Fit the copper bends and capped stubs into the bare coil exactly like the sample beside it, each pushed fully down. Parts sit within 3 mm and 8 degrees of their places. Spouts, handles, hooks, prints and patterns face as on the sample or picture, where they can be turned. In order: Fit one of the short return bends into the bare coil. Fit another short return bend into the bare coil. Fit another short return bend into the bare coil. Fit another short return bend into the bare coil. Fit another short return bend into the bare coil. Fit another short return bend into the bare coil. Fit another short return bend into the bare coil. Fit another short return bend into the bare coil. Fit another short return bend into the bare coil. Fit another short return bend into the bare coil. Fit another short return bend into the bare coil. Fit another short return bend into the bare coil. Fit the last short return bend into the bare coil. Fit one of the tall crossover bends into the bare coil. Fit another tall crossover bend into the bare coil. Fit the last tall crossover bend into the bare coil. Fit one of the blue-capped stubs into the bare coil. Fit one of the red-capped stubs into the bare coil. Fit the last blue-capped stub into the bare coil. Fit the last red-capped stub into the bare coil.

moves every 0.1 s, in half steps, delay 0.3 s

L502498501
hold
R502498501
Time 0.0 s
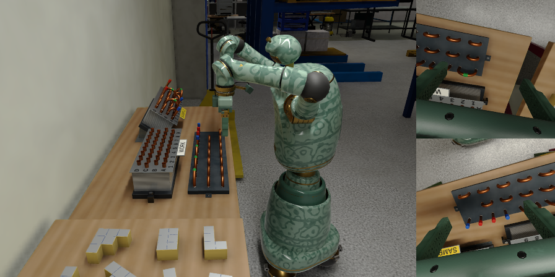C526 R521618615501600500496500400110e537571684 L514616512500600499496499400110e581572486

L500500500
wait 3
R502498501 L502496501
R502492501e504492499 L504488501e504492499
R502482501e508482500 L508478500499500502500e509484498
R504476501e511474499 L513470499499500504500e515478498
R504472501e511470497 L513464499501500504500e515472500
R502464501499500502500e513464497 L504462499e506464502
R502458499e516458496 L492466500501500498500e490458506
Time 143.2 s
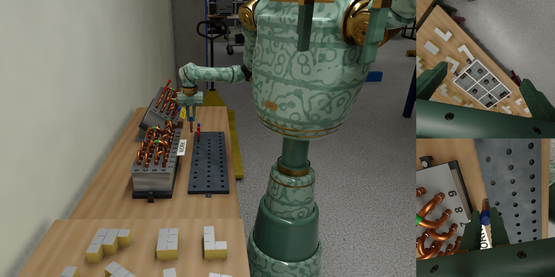C526 R479637583500600501600500500014e547589609 L548525376500600499554499416110e617476402

R468468402e418502467
R468474402e410488472
R468478402e412486467
R468484402e416484457
R468490400e430492438
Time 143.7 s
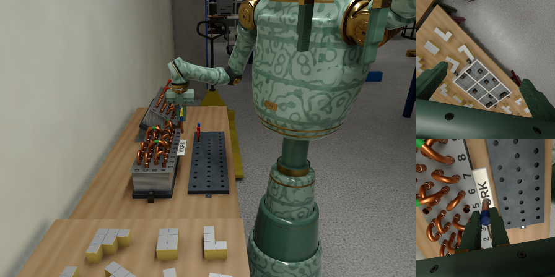C526 R470627557500600501600500500014e526591602 L548525376500600499554499416110e617476402

R468500400
R468508398
R472520406
R475536416
R482544439
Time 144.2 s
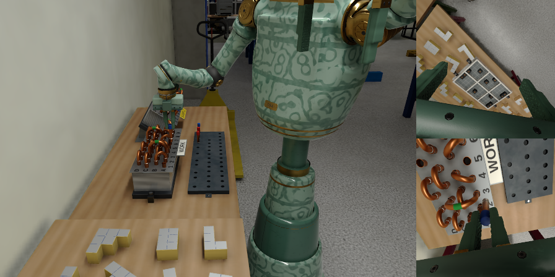C526 R461625530500600501600500500014e505588587 L548525376500600499554499416110e617476402

R490546467
R497536486
hold
R502504500
hold
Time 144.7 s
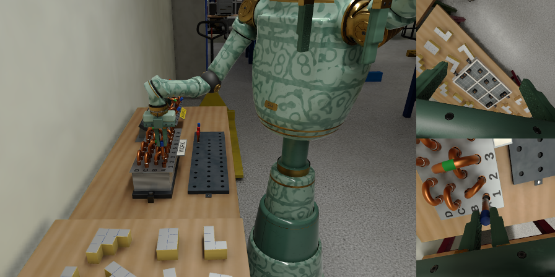C526 R456636514500600501600500499014e501589568 L548526376500600499554499416110e617476402

hold
R502506502
R504512502
R502514500
R500512500
R500516500
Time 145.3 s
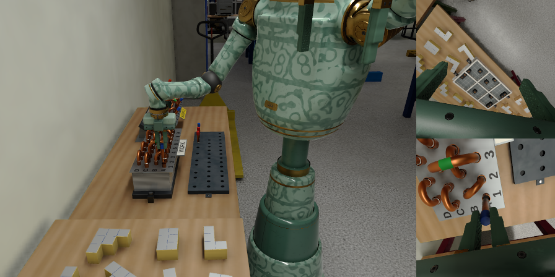C526 R456637514500600501600500500014e502589568 L548525376500600499554500416110e617476402

R502524500
R502534502
R504544502
R504540504
hold
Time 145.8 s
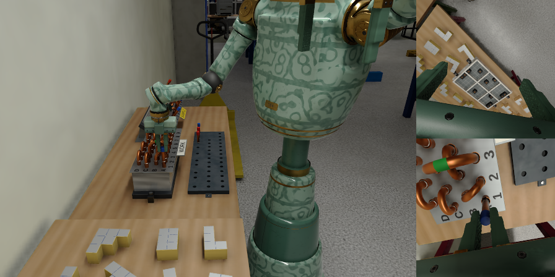C526 R456640514499600501600501500014e502590568 L549525376500600499554500416110e617476402

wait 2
R504532502
R504534502
R504536504
R504538504
hold
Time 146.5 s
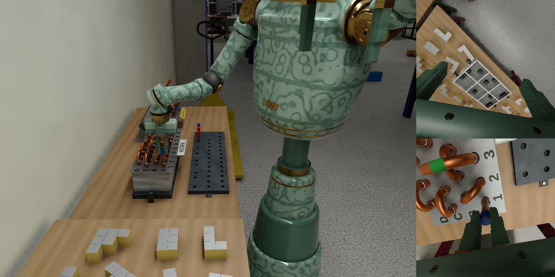C526 R456642514499600500600501500014e503590568 L549525376500600499554500416110e617476402

hold
R502522502
R500506502502500496510
R500504500
R500494498
R504472500e504502498
R504454506
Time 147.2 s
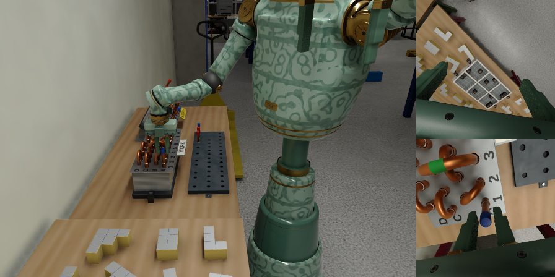C526 R456643514500600501600500500024e503590568 L548526376500600499554500416110e617476402

R510460531
R516474563500500500506
R523488588
R528498598
R530506600
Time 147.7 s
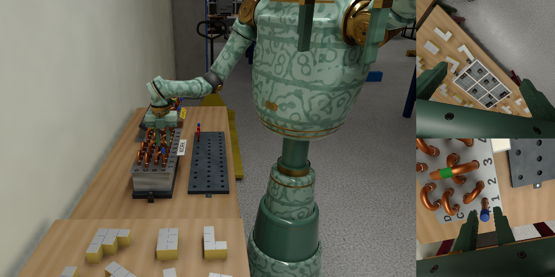C526 R458635518500600501600500500024e503590570 L548525376500600499554500416110e617476402

R528508600e545490587
R526510600e549488581
R528514602500500500500e551482581
R528516600e555478578
R528516600e556474568
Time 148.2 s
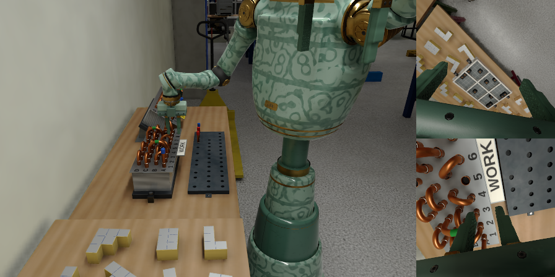C526 R465635544500600501600500500030e512589594 L548525376500600499554500416110e617476402

R528518600e558474560
R528522596e561476550
R528524598e561476544
R528524596e560478536
R528528596e558480528
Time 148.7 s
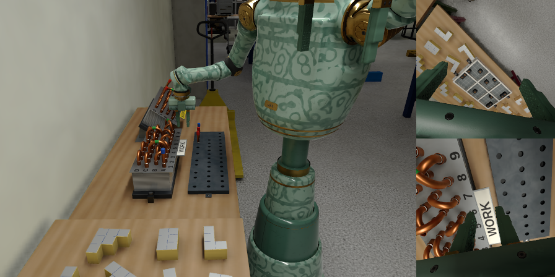C526 R473640572500600500600500500030e528583614 L548525376500600499554500416110e617476402

R526534596e553482519
R526538592e547486513
R527542590e540490506
R523550580e530498500
R520556567e518506493
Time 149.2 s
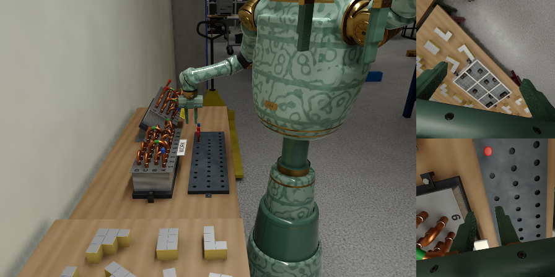C526 R480648598500600500600500500030e544577623 L548525376500600499554500416110e617476402

R515554545
R509546525
R504528508
R500508502
hold
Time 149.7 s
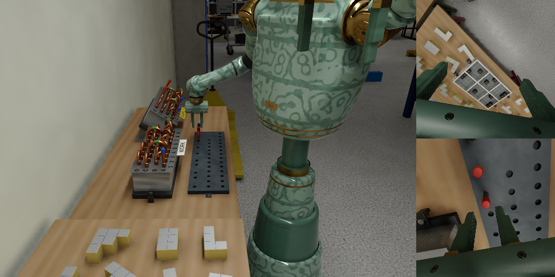C526 R485662616500600500600500500030e551577623 L548525376500600499554500416110e617476402

R500500500
R500502498500500500496
R500518498
R500534496500500500496
R500532498
R500522500
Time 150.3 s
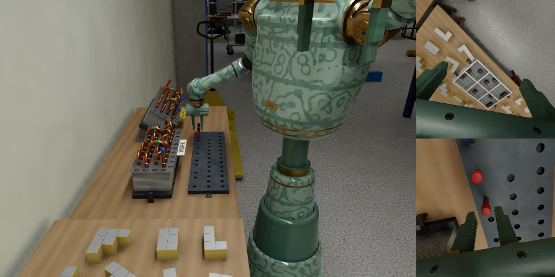C526 R485664617500600500600500500026e550579621 L548525376500600499554500416110e617476402

R500510500
hold
hold
R500500500500500500478
hold
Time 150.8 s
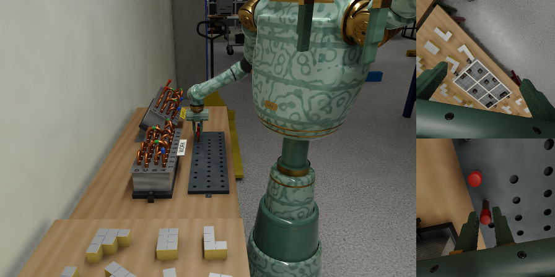C526 R485671616500600500600500500022e548581619 L548525376500600499554500416110e617476402

hold
hold
R500496500
R500476500
R500454498
R499434488e517478521
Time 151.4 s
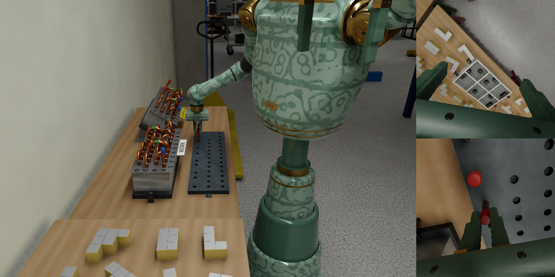C526 R485671616500600500600500500014e548581619 L548525376500600499554500416110e617476402

R495420476e513478521
R489414457
R484414439
R476418426
R473424422
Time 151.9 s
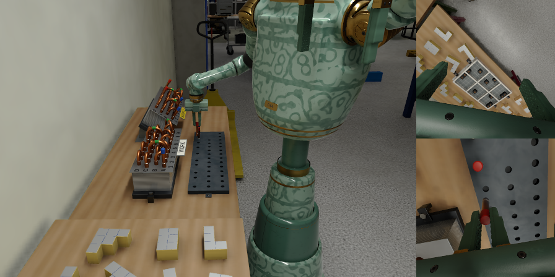C526 R484655612500600501600500500014e552577623 L548525376500600499554500416110e617476402

R465430420e436490506
R457434419
R449438419498500500500
R441444418
R433452424e393486475
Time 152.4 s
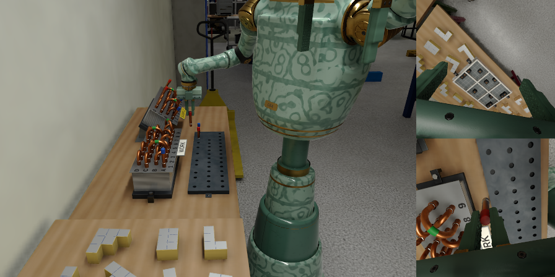C526 R477634592500600501600500500014e541572628 L548525376500600499554499416110e617476402

R424460427e398494460
R416472433e407504444
R409486440e420516431
R405508448e435530416
R405528456e447536409
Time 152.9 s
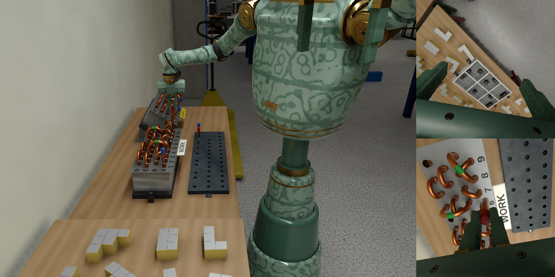C526 R459621571500600501600500500014e513568623 L548525376500600499554499416110e617476402

R420550465
R439564476
R461562486
R478550493
R490528497
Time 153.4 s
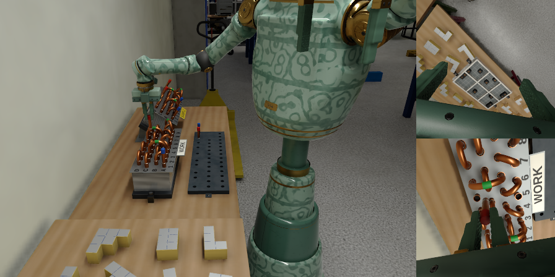C526 R435628559501600500600499500014e496575601 L548526376500600499554499416110e617476402

hold
hold
hold
R502508500
R504514500
R504516500
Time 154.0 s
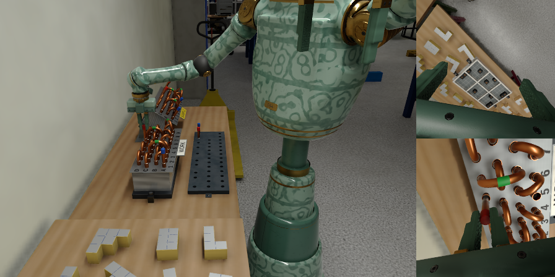C526 R431637558500600500600500500014e494578592 L548525376500600499554500416110e617476402

R502516500
R500518500
R500524500
R504532502500500500500
R504540504
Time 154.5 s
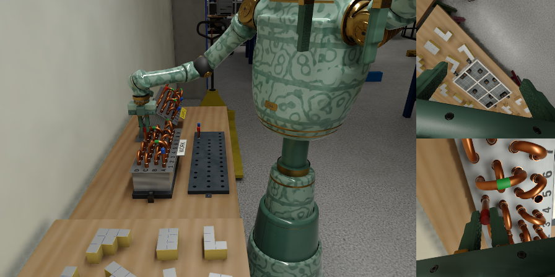C526 R431640558500600500600500500014e495578592 L548525376500600499554500416110e617476402

R504538504
hold
hold
R504516502
R502506502500500498510
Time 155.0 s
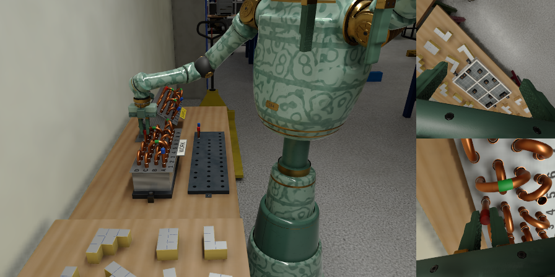C526 R431642558499600500600501500014e495579591 L549526376499600499554500416110e617476402

R502502502
R500500500
hold
R502494500
R500474500
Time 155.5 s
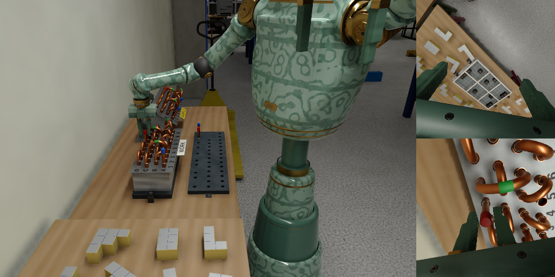C526 R431643558500600500600500500024e495579591 L548525376500600499554499416110e616476402

R502454506
R518452529
R537460554500500500506e528486564
R549474577e543482579
R557486592e553476587
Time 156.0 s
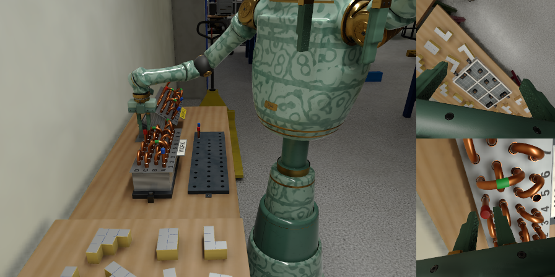C526 R432636559499600500600501500024e495578593 L548525376500600499554500416110e617476402

R558498594e559472586
R558506592e563472576
R558514592e566478562
R560518594e571484550
R558522592e574492539
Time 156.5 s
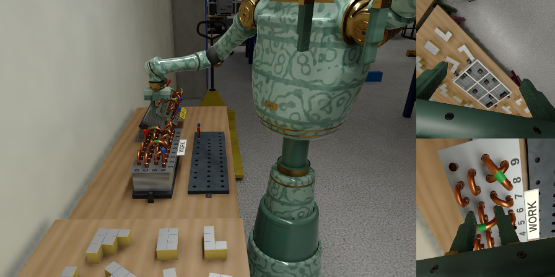C526 R446631581499600500600501500030e507572615 L548525376500600499554500416110e617476402

R559528590e575498527
R557532590e571502518
R557536588e568504510
R557540588e562506504
R555542586
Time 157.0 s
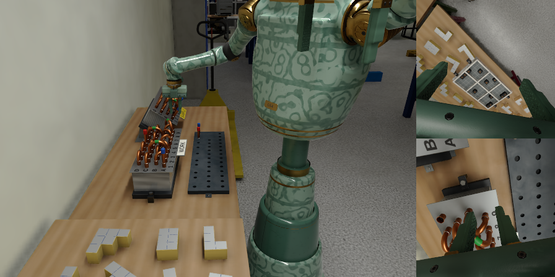C526 R462637606499600499600501500030e527569628 L548525376500600499554500416110e617476402

R553548581
R551554577502500498500
R548558573
R542560563502500500500
R531556546
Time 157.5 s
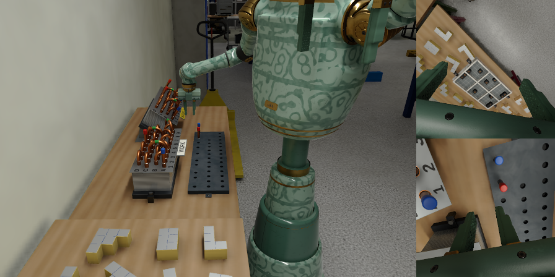C526 R477649630500600499600500500030e544570629 L548525376500600499554500416110e617476402

R520548531
R509526515
hold
hold
hold
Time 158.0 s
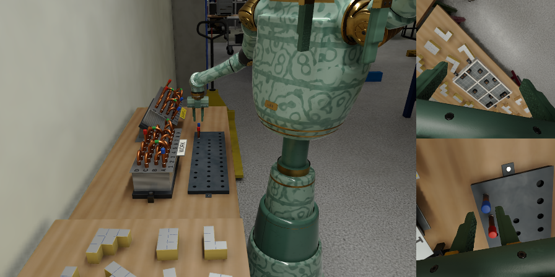C526 R486664643500600500600500500030e546574626 L548525376500600499554500416110e617476402

R500518500500500500496
R500536498500500500492
R500534498
R500522500
R500510500
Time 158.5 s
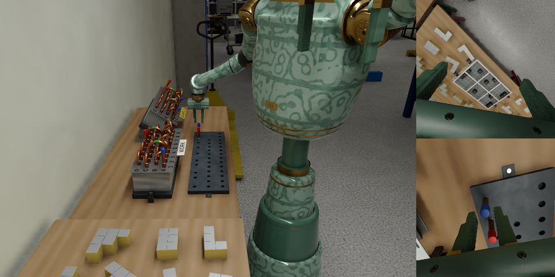C526 R486667643500600500600500500022e546575625 L548525376500600499554500416110e617476402

hold
hold
R500500500500500500478
hold
hold
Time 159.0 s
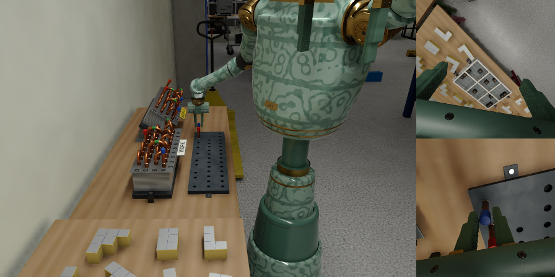C526 R486671643500600500600500500022e543578623 L548525376500600499554500416110e617476402

hold
R500494500
R500476500e514494507
R500454498e523484515
R501434490e531472524
R499420476e532464528
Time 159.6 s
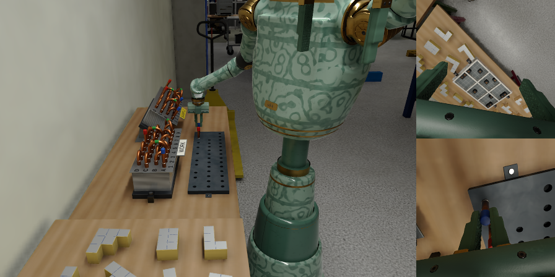C526 R486671643500600500600500500014e543577623 L548525376500600499554500416110e617476402

R497418450e529466524
R496422428
R493432413
R490444405
R486454399
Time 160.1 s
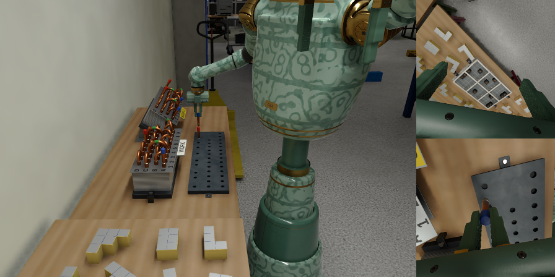C526 R485653637500600501600500500014e551570629 L548525376500600499554499416110e617476402

R480458397
R474464394e450504501
R473470392e438508496
R467474392e422506491
R462478393e413506485
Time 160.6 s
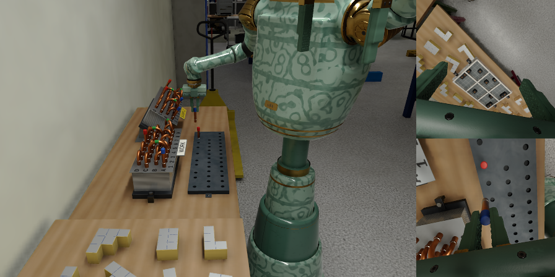C526 R482637609500600501600500500014e546566632 L548525376500600499554499416110e617476402

R458482395e407512474
R454488397e408516464
R450492399e413526449
R448498401e422536433
R448508409e439542424
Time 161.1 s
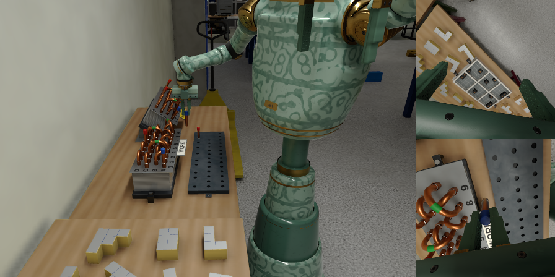C526 R473631582500600501600500500014e527568628 L548525376500600499554499416110e617476402

R451516419e453542423
R463526442e474534438
R476530466e491526457
R489520485
hold
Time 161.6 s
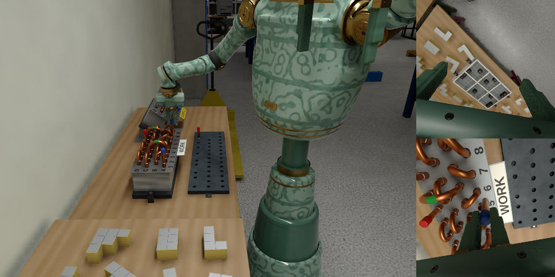C526 R460632557501600501600499500014e508577610 L548525376500600499554499416110e617476402

hold
hold
R502506500
R502512500498500500500
R502514500
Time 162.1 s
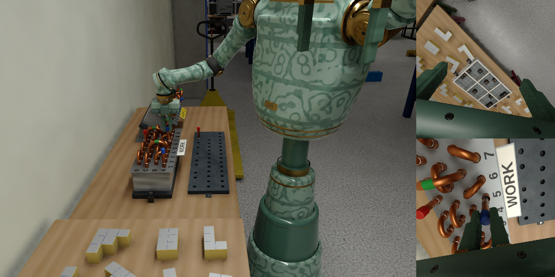C526 R456637553500600501600500500014e506581604 L548525376500600499554499416110e617476402

R500514500
R500518500
R500522500
R502530502
R504534504
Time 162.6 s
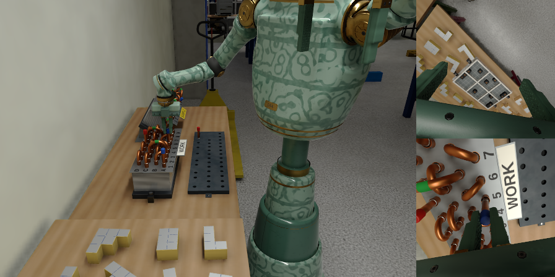C526 R457640553500600500600500500014e507582604 L548525376500600499554500416110e617476402

R502530504
hold
hold
hold
R502514502
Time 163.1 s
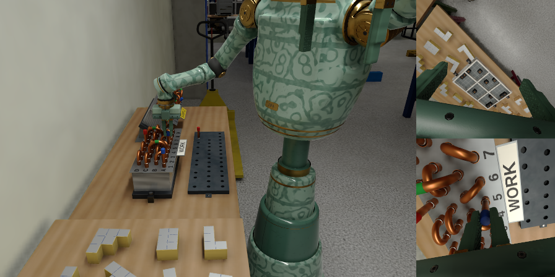C526 R457642553499600500600501500014e508582603 L549526376500600499554500416110e617476402

R500504500500500498510
R500502500
R500500500
R502496500
R502492500
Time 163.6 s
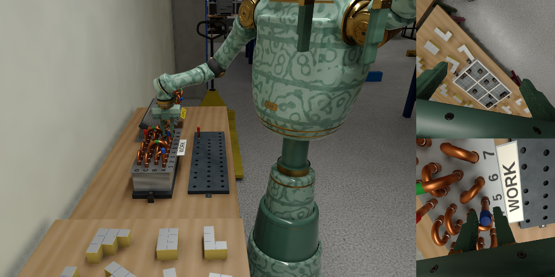C526 R457643553500600500600500500024e508582603 L548526376500600499554499416110e617476402

R500474500
R500456506e493486514
R510466533e508480533
R524488562500500500506e527474554
R531502580e540472565
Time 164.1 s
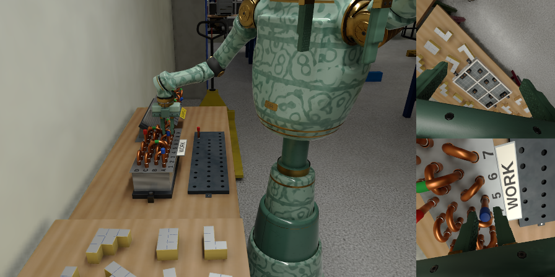C526 R457639553500600500600500500024e507581604 L548525376500600499554500416110e617476402

R535510588e548470565
R534516592e552468559
R532518592502500500500e557472550
R533522590e560478540
R535524590e560482534
